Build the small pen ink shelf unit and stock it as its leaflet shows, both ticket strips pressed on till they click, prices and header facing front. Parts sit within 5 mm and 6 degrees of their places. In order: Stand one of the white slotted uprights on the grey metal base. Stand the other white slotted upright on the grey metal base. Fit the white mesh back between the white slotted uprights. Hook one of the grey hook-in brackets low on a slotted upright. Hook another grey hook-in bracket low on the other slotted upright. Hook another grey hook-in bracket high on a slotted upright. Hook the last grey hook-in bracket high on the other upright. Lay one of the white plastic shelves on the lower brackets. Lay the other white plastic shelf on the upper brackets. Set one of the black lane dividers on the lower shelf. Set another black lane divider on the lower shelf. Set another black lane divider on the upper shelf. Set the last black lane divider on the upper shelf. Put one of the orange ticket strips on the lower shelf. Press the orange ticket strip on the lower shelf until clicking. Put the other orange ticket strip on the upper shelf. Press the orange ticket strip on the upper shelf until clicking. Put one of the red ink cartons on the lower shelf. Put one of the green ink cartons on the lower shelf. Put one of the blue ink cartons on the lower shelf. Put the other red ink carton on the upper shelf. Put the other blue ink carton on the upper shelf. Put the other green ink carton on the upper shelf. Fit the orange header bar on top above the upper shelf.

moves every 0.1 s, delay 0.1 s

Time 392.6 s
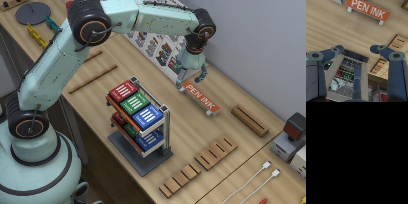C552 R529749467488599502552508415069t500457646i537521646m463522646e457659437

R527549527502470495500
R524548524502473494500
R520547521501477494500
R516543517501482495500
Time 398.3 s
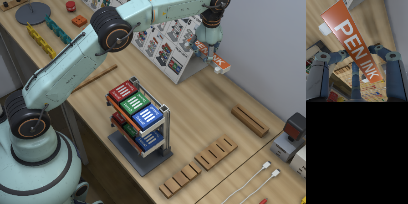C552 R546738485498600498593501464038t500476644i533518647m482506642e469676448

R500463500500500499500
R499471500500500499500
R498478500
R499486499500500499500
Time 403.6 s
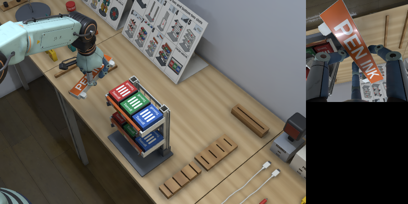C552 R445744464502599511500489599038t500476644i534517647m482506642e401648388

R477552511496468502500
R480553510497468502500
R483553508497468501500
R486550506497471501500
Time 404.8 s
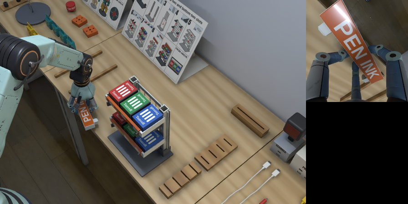C552 R430795471494600497419497559038t500476644i534517647m482506642e409671416

hold
Rm512504496
R501500500
R501505500500502501500
R501510501499505503500i472486489m510498496
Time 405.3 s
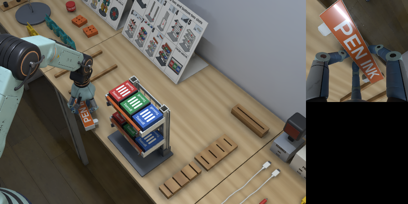C552 R430796471494600497420497559038t500476644i534517647m482506642e409672417

R502511501499506503500
R502510501500505503500
hold
R500502500i476483490m513501496
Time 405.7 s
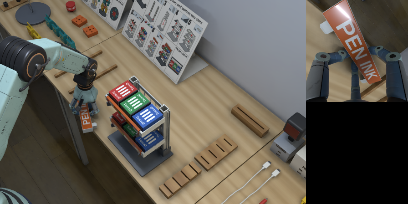C552 R430801471489599497425494565037t500476644i531519647m481504642e411676419

hold
Rt500508497i476482489m513502496
R500500500499500500500t500506498i482486493m510502497
Rt500502499i493495498m503501499
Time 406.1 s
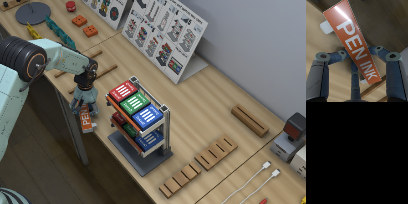C552 R430801471489599497425494565037t500476644i532519647m481504642e411676419

Rt500499500i501501500m499500500
Rt500497500i502502500m497502500
Rt500495500i504502500m495503501
Rt500484501i509505499m483514503
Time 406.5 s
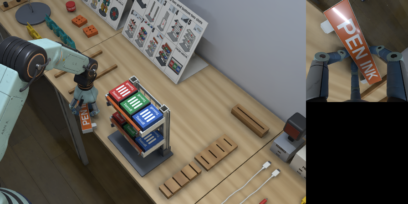C552 R430801471490599496425494565042t500474644i534521647m480504642e411676419

Rt500485502i508504499m485514504
Rt500486502i503501499m488513503
Rt500490502i497498499m492509502
Rt500492502i496497500m493508502
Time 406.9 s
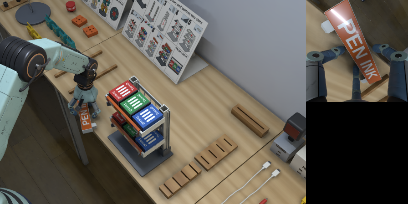C552 R430800471490599496425495565067t500459645i541524646m467516645e411676419

Rm493507502
R500496500t500495501m493507502
R501490500
R502482501t500502500m499501500
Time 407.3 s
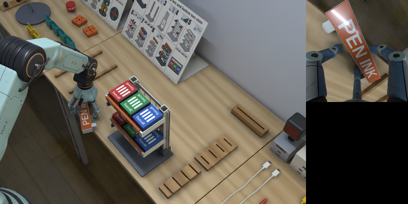C552 R430799471490599496425495565074t500453647i537522646m462523647e411675418

R503478501t500504500m502497500
R502482500t500505499m503497499
R502487501
R501493501m502499500
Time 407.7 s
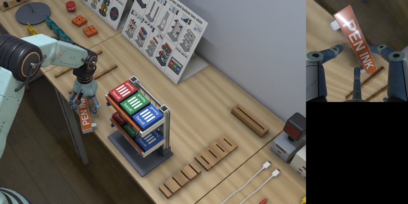C552 R431791472490599497425494565072t500456647i537522647m461523647e410671415

R500498500m501499500
hold
hold
R495497498498497497500t500504500i496497500m504497500
R489492496494493494500
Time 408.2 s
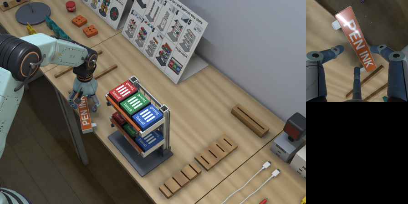C552 R431789472489599496425494565070t500457646i537522647m463522647e410670415

R481488494491488490500t500504500i496497500m504498500
R476486494488483485500t500501500i499500500m501500500
R473487495487478482500t500504500i494497499m507497499
R473491498487474481500t500503500i498499500m503499500
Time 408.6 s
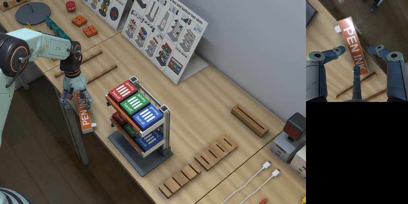C552 R424785469507598484415514550061t500461646i533519647m466519647e401667416

R474496500486473481500t500506499i491495498m508495498
R475500500486473481500t500499500i500500501m500499500
R479503499487474481500t500499500m498500500
R484507495486475479500t500498501
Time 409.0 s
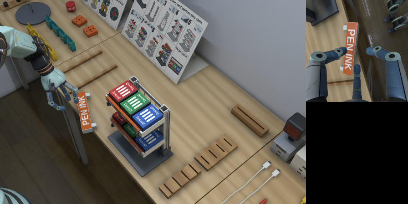C552 R414782468543587475412546509049t500466646i528516646m472516646e386668421

R491510491485477478500i502501500
R496513488484479477500
R500516484483480476500
R501517482483480476500
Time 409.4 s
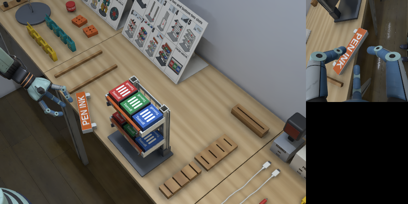C552 R410785465572566478431567472055t500464647i531518647m469517646e373676429

R501517482482480477500
R500518483482479478500
R499518485481478479500
R499517487482478480500
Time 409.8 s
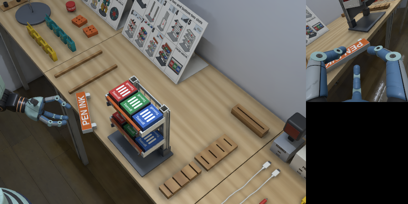C552 R411791458595531492471573438056t500464647i531518647m469517646e363693438

R502516490484480484500
R506514494487483487500
R510510498492489492500
R511505500496495497500
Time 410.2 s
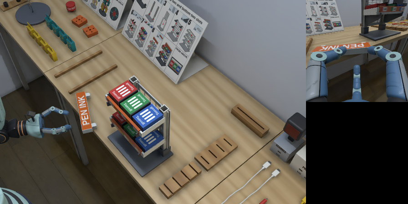C552 R411798454598505519513556418056t500464647i531518647m469517646e359711443

R508502500
hold
R500500500
hold
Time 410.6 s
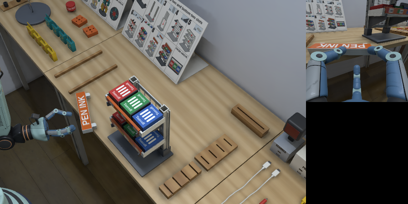C552 R415800454597501526522551417056t500464647i531518647m469517646e362713444

R501500501
R506500502501500499500
R513500503
R518501505
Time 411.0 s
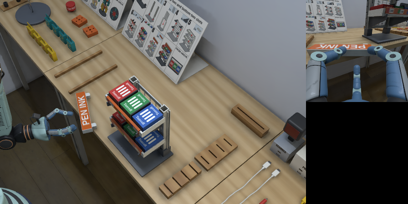C552 R416800454597500526522551417056t500464647i531518647m469517646e363714444

R521501506
R518500504
R512500503
R506500501
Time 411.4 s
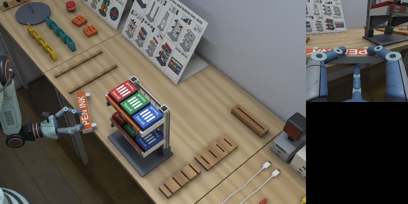C552 R424800457597500525522551417056t500464647i531518647m469517646e371714445

R502500500
hold
Rt500506500i495497500m505498501
Rt500512500i489494500m510495501
R500500500500500499500t500512500m510495500
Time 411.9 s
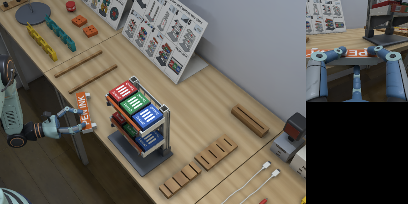C552 R426800457597500526522551417054t500465647i530517647m469517646e373714445

Rt500512500i489494500m511494500
Rt500503499i497498499m504498499
Rt500508496i490494495m511494495
Rt500512494i484491491m517490491
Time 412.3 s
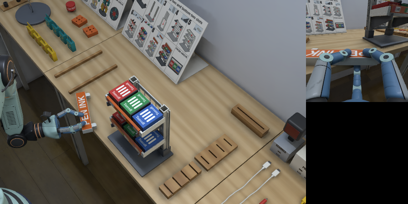C552 R426800457597499526523551417032t500477647i520511647m478513648e373715445

Rt500514494i483491491m519489490
Rt500514494i485494492m519488489
Rt500515493i485495492m522486487
Rt500516492i484495491m524485486
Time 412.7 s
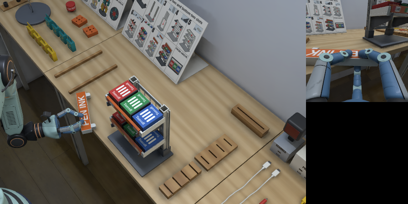C552 R426800457597499526523551417023t500479645i514503642m480513646e373714445

R500500500500500500500t500517491i483495490m525484484
Ri485497492
R500500500
R500494500
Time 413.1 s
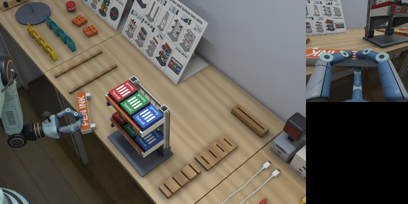C552 R426800457597499526523552417020t500481644i511499640m480514646e373714445

R500486500
R500479500t500513494
R500476500
R500480500t500510495i487502494m525480483
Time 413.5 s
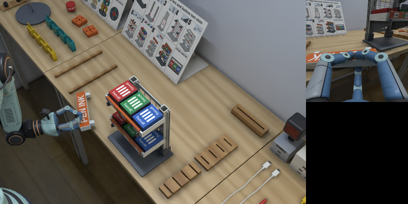C552 R426794457597499526523551417017t500485643i510497639m481515646e373708444

R500485500t500503499i493507499m518483489
R500492500t500502499i494509500m516482490
Rt500503499i493509500m516480489
Rt500506497i490508498m519479487
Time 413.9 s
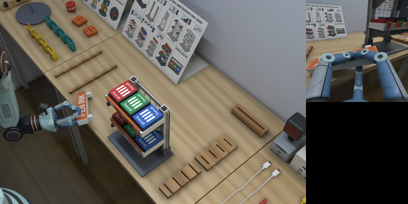C552 R426788457597499526523551417017t500486643i509496639m482517646e373702442

Rt500508496i487507496m521478485
R501499500t500509495i486507494m523477483
R503494501501503502500
R505487503502506505500i486508495m522477484
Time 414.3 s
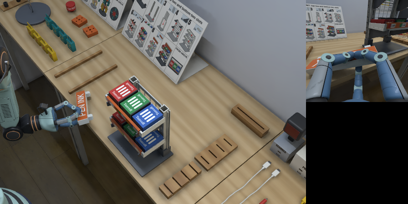C552 R426787457597499526523551417016t500486642i509496639m482516646e373702442

R508478505504510508500i486509495m521477484
R512469505506515510500
R515460505509519513500t500507496i485510495
R517453506512521515500
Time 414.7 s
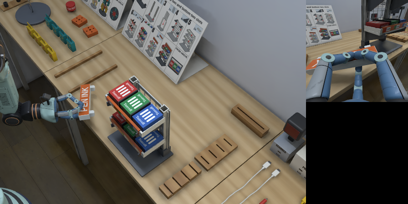C552 R430778458599509511504557418016t500487642i509496638m482516646e376688436

R520450504515523516500m521476484
R522448502517524516500i485511496
R523448500518525514500i485511495
R524449497518525513500i484512495
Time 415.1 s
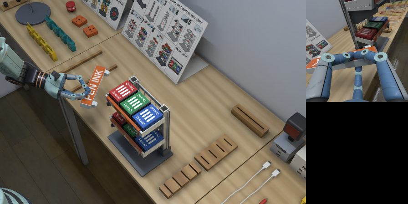C552 R437760459594530486468568434016t500486642i509496638m481516646e383666420

R525453495518525511500t500507497m522476483
R525454493518525510500
R524455492519525508500i484513495
R524458491521525506500
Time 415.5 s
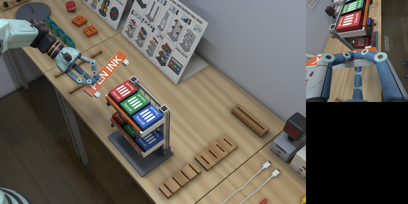C552 R447739457576555465436571472016t500486642i509496638m480515646e391656407

R524462490521524505500
R524464491521524503500i484513495
R524470491521525502500t500506497
R524476490521525501500
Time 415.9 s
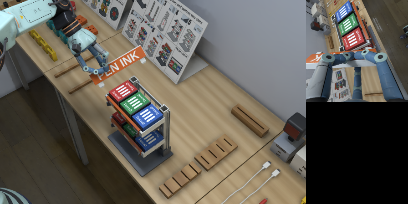C552 R457722453554574461427565521016t500487642i508497639m479515646e396652398

R525482490520526501500
R525487491519526502500i485513495m525478482
R527492492519525504500
R528495492520525506500m526479482
